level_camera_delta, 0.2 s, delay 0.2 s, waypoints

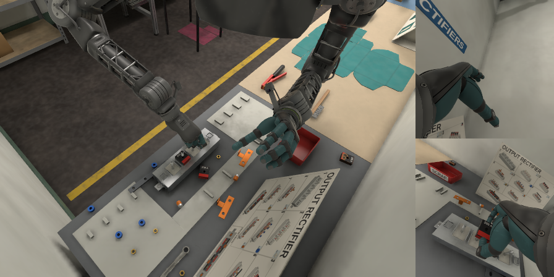R -34 713 494, 8 99 8, 76 -1 -66, 24, tips 16 20 107, 17 74 107, 6 45 63, -10 42 56. L 92 411 270, -82 15 -55, -27 75 61, 96, tips 15 12 123, 21 -106 124, 4 -106 125, -13 -107 122. Base. Camera 805, 2 81 58, 100 -3 0

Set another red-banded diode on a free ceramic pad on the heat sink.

R500504501500499500486t500509497i502491497m500500500r500500500 L500500500501501499500m500500500 B500500500
